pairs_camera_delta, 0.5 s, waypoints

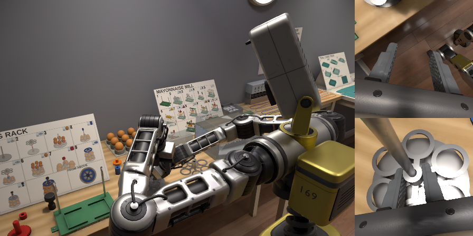R -134 246 1142, -66 51 55, 40 -38 83, 24. L -58 170 899, 7 72 69, 98 9 -20, 48. Base. Camera 1617, 0 -91 -41

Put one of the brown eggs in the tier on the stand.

R: position x=+10 y=-9 z=-9 rotation rx=+0.0 ry=+0.1 rz=-0.1 grip=+16 | L: position x=+0 y=+0 z=+0 rotation rx=+0.0 ry=+0.1 rz=+0.0
